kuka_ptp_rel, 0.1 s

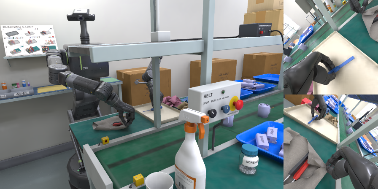R joints 83 9 -96 45 119 -49 -55, 612 14 37, 0 2 -100, 23 97 2, 0, tips 16 36 123, 23 47 124, 5 43 123, -10 43 56, -22 42 51. L joints 93 66 -118 115 36 -45 73, 464 292 22, -1 0 -100, -100 7 1, 12, tips 15 -32 124, 24 -59 125, 7 -59 125, -10 -43 56, -22 -42 51. Torso joints 245. Base. Camera 1483 -398 461, -83 48 -27, 51 86 -5

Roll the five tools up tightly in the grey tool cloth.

L: GRIP(13.9)
L: SET_index({index_x 0.2, index_y -1.1, index_z 0.0})
L: SET_middle({middle_x 0.1, middle_y -1.0, middle_z -0.1})
